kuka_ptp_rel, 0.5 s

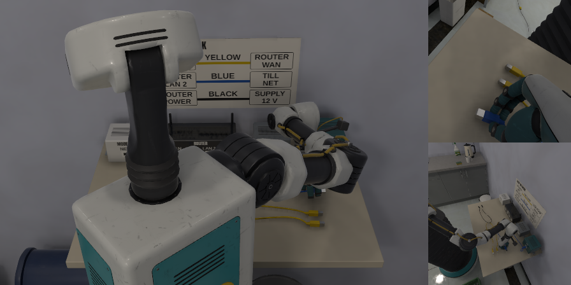R joints -1 62 69 67 -103 -150, 220 -647 32, 8 -27 -96, -69 68 -25, 8, tips 15 36 124, 23 59 125, 5 57 124, -10 43 55, -22 42 51. Torso joints 444. Base. Camera -456 249 994, 63 -50 -59, -63 -77 -2

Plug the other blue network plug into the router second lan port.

PTP_REL {A1 -0.92, A2 1.18, A3 0.99, A4 1.54, A5 0.15, A6 0.70}
GRIP(0.0)
SET_base({forward 0.4, left 0.1, turn_left 0.00})
